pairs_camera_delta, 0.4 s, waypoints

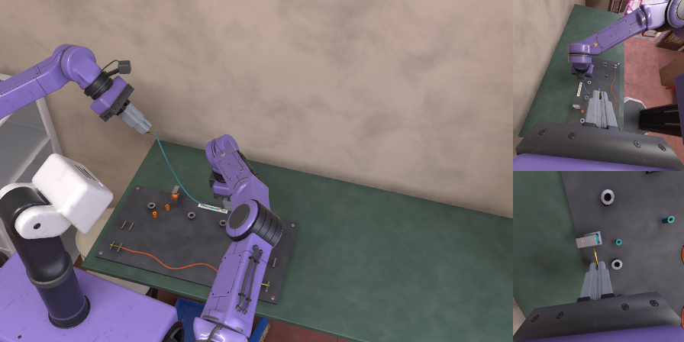R -76 98 1473, 5 70 71, -26 69 -67, 2. L -269 -105 1228, 65 64 41, -27 70 -67, 2. Base. Camera 1196, 4 -68 -73

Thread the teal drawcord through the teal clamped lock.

R: position x=+5 y=+2 z=-2 rotation rx=+0.7 ry=-0.5 rz=-0.2 grip=-2 | L: position x=+5 y=+2 z=+0 grip=-2
